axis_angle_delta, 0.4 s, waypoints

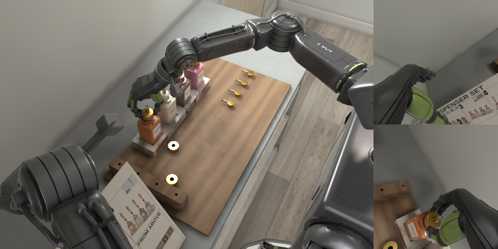R 592 -49 160, -1 0 -100, 83 56 0, 27, tips 14 26 124, 24 68 125, 6 68 125, -10 41 58, -21 40 52. L 467 355 411, 0 0 -100, -100 0 0, 96, tips 15 12 123, 21 -106 124, 4 -106 125, -13 -107 122, -28 -104 102. Base. Camera 158 455 920, 32 -54 -78, -86 -51 -1

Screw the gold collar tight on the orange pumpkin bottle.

right position: 0.1 0.0 -0.2; rotation: -0.01 0.00 -1.00 45.7; gripper: 1.2; thumb: 0.3 2.6 -0.8; index: -0.2 -1.4 -0.4; middle: -0.1 -1.4 -0.5; ring: -0.1 0.2 -0.2; little: 0.0 0.2 -0.2
left position: 0.0 0.0 0.0; thumb: 0.0 0.0 0.0
base: 0.0 0.0 0.0
